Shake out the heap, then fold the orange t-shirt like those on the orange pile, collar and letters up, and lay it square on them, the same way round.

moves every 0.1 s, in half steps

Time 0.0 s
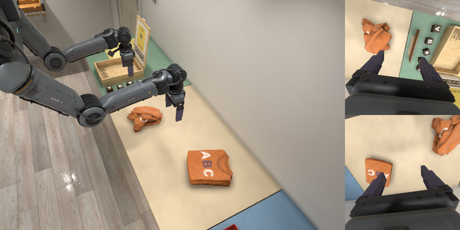C546 R508695441500600500457500590094e431649395 L444701530500600500457500590094e365659491

hold
L501504497
L504510491
L509522482
L513534473
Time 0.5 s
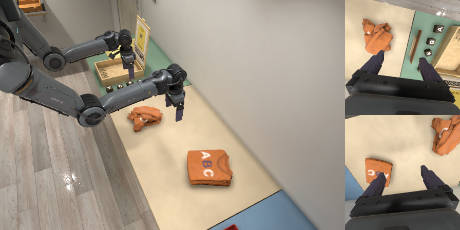C546 R508695441500600500457500590094e431649395 L445705528500600500457500590094e365659491

L517544464
L522552457
L524556456
L524556456
L523556454
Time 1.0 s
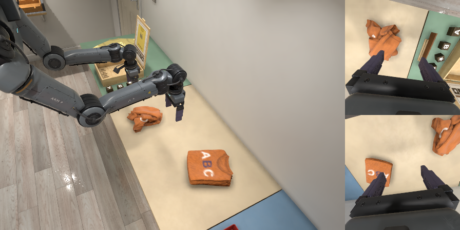C546 R508695441500600500457500590094e431649395 L452720516499600500457500590094e365659492

L522556452
L521552458
L519546463
L515536472
L509522482
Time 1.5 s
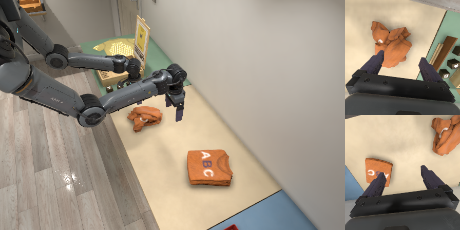C546 R508695441500600500457500590094e431649395 L456732506500600500457500590094e370657492

L506510490
hold
hold
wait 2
L497500499 B501500500
L494500497 B503500500
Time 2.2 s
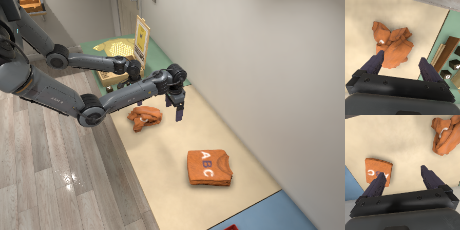C546 R508695442500600500457500590094e431649395 L457733505500600500457500590094e370656491

L492500497 B504500500
L492500497 B505500500
L488500495 B506500500
L487500493 B507500500
L486500494 B508500500
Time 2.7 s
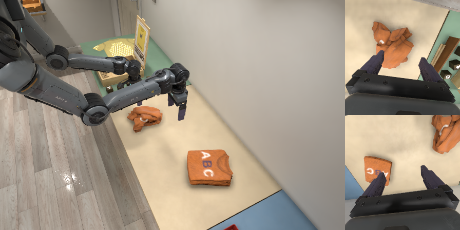C546 R511695443500600500457500590094e433649397 L457733505500600500457500590094e370658492

L483500493 B509500500
L482500491 B511500500
L480502488 B512500500
L478500489 B512500500
L476500488 B513500500
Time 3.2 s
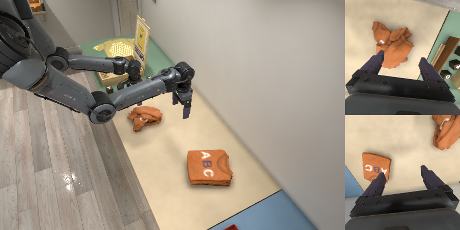C546 R517695446500600500457500590094e439649399 L457733505500600500457500590094e369660492

L474500489 B514500500
L476500488 B514500500
L473500487 B515500500
L473500487 B515500500
L473500487 B516500499
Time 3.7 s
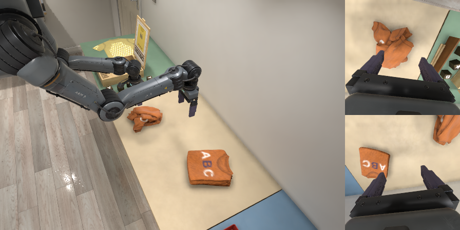C546 R525695449500600500457500590094e446649403 L457733505500600500457500590094e369663494

L470502486 B516500499
L470502486 B516500500
L470500486 B517500500
L469500484 B517500500
L472500485 B517500500
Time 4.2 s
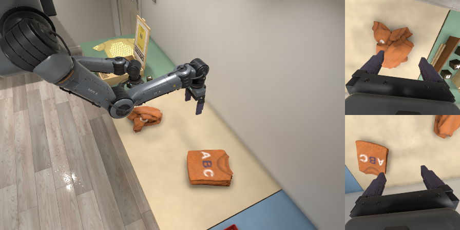C546 R533695453500600500457500590094e454649407 L457733505500600500457500590094e368664496

L468500487 B516500500
L471500488 B516500500
L470500486 B516500500
L472500485 B516500500
L473500487 B515500500
